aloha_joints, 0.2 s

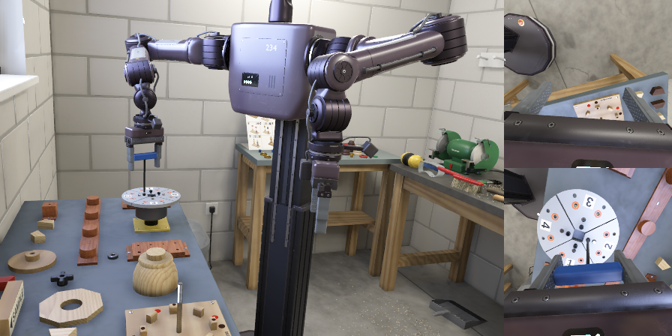R joints 88 79 -106 131 -77 -12 -117, 317 -293 205, 0 0 -100, 98 -20 0, 79. L joints 121 68 -133 105 -73 6 66, 439 380 253, 0 0 -100, 84 54 1, 110. Torso joints 914. Base. Camera 1192 745 552, -79 -56 -25, -59 80 7
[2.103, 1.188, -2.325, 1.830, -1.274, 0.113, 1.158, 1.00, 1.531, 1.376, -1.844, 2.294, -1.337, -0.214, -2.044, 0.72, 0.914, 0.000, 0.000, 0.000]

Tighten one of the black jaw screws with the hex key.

[2.103, 1.188, -2.325, 1.829, -1.274, 0.113, 1.158, 1.00, 1.520, 1.374, -1.836, 2.293, -1.335, -0.218, -2.347, 0.63, 0.914, 0.000, 0.000, 0.000]
